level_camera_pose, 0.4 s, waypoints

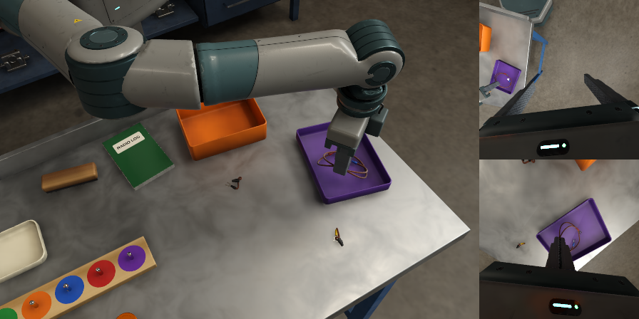R 157 638 439, 1 100 0, 47 -1 88, 2. L 345 419 743, 0 100 0, 62 0 78, 128. Base. Camera 686, -4 81 58, 100 5 0
R539660360501600500547499588002 L586605436500600500562500578128 B500500500

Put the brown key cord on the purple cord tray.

R538667358501600500547500588000
